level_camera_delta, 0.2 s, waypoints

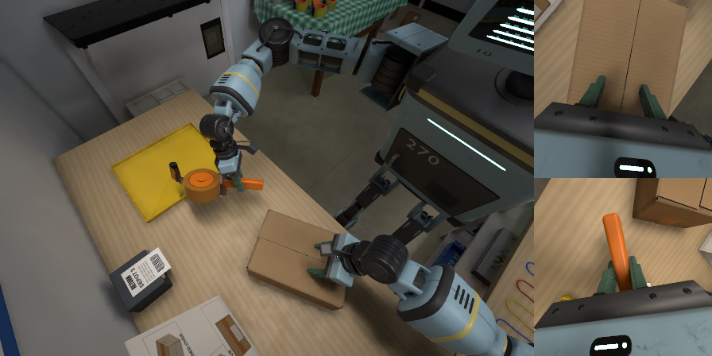R -81 670 382, 25 91 -33, -2 -34 -94, 22. L 135 662 147, -47 86 19, 38 1 92, 60. Base. Camera 782, 0 85 52, 100 0 0

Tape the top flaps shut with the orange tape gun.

R497462461481534493478 L501504501501500499499 B500500500
